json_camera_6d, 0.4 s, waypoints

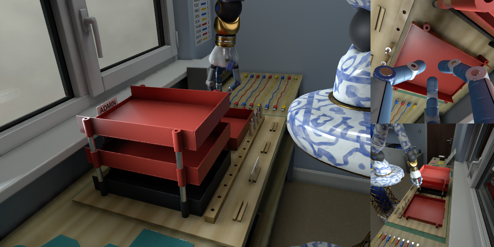R 113 -100 933, -3 88 47, -91 -22 36, 22, tips 0 -20 146, 16 9 146, -16 9 146. Base. Camera 519, -8 -90 -42
{"arm": {"position": [0.113, -0.100, 0.933], "rotation": [-0.417, 0.418, -0.807, -0.909, -0.218, 0.356], "gripper": 0.022, "thumb": [0.000, -0.020, 0.146], "index": [0.016, 0.009, 0.146], "middle": [-0.016, 0.009, 0.146]}, "base": [0.000, 0.000, 0.000]}

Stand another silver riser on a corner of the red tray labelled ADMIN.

{"arm": {"position": [0.227, -0.030, 0.993], "rotation": [-0.417, 0.418, -0.807, -0.909, -0.192, 0.370], "gripper": 0.023, "thumb": [0.000, -0.019, 0.146], "index": [0.016, 0.009, 0.147], "middle": [-0.017, 0.009, 0.146]}, "base": [0.000, 0.000, 0.000]}
